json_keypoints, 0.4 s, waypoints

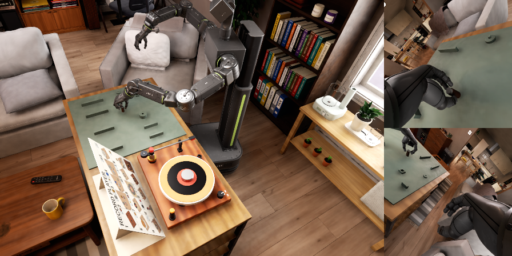R 523 -284 181, 0 0 -100, 94 34 0, 31, tips 13 18 105, 20 61 105, 6 61 106, -8 34 56, -18 32 50. L 676 146 44, 0 0 -100, -98 22 0, 22, tips 13 -22 104, 20 -57 105, 5 -57 105, -8 -34 55, -18 -33 50. Base. Camera 556 1308 1067, -18 -66 -73, -98 20 6
{"right": {"points": [522.5, -283.7, 300.5, 498.7, -292.8, 180.5, 546.4, -275.4, 180.5], "thumb": [12.8, 17.6, 104.8], "index": [20.5, 60.7, 105.2], "middle": [5.7, 61.2, 105.5], "ring": [-8.4, 34.0, 55.7], "little": [-18.0, 32.4, 50.0]}, "left": {"points": [675.8, 145.9, 164.5, 655.3, 150.4, 44.4, 696.5, 141.0, 44.5], "thumb": [12.8, -22.1, 104.1], "index": [19.6, -56.8, 105.3], "middle": [5.4, -57.2, 104.9], "ring": [-8.1, -33.9, 55.1], "little": [-18.2, -32.7, 49.7]}, "base": [0.0, 0.0, 0.000]}

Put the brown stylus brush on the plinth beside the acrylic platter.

{"right": {"points": [522.7, -283.8, 300.4, 498.9, -293.0, 180.5, 546.5, -275.6, 180.4], "thumb": [12.9, 17.6, 104.9], "middle": [5.8, 61.2, 105.6], "little": [-17.7, 32.6, 49.4]}, "left": {"points": [675.9, 145.9, 164.5, 660.5, 149.2, 44.5, 691.4, 142.2, 44.6], "thumb": [12.8, -26.5, 104.1], "index": [19.6, -49.0, 105.3], "middle": [5.4, -50.9, 104.9], "little": [-17.5, -32.9, 50.0]}, "base": [0.0, -0.1, 0.000]}
